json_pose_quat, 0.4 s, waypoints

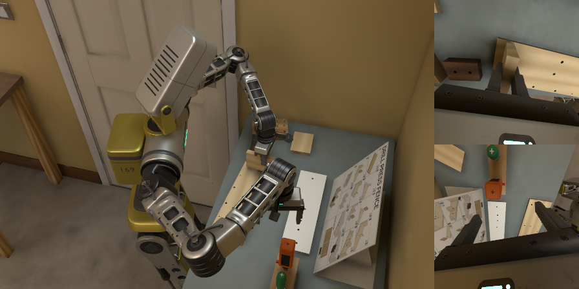R 390 -250 316, 0 0 -100, -100 0 0, 104. L 372 172 96, 0 0 -100, -37 -93 0, 18. Base. Camera 302 -1019 1445, -6 69 -73, 100 4 -5
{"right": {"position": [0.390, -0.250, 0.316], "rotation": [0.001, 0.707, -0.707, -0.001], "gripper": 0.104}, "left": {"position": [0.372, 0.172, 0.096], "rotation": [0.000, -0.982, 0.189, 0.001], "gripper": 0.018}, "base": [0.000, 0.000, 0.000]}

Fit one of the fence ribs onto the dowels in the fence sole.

{"right": {"rotation": [0.002, 0.707, -0.707, -0.003]}, "left": {"position": [0.372, 0.172, 0.082], "gripper": 0.000}}
